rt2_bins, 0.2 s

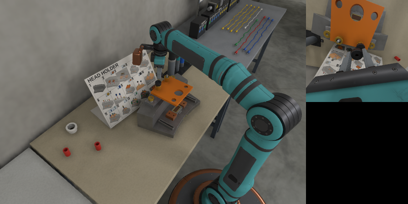R 581 157 269, 0 1 -100, -89 46 1, 33. Base. Camera -211 488 949, 65 -24 -72, -35 -94 1

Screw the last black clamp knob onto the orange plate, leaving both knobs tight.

0 142 105 126 128 128 164 255 128 128 128
